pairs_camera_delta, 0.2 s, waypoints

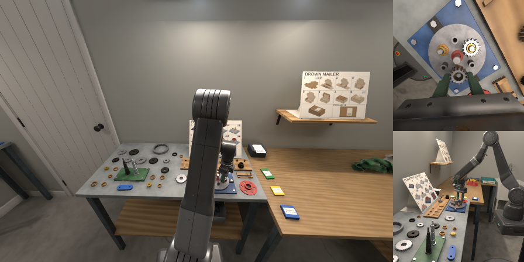R 170 285 796, 0 87 49, 53 -41 74, 41. Base. Camera 1552, 0 -87 -48

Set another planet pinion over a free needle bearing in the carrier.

position x=+0 y=+5 z=+3 grip=-9 | base forward=+0 left=+0 turn_left=+0.0
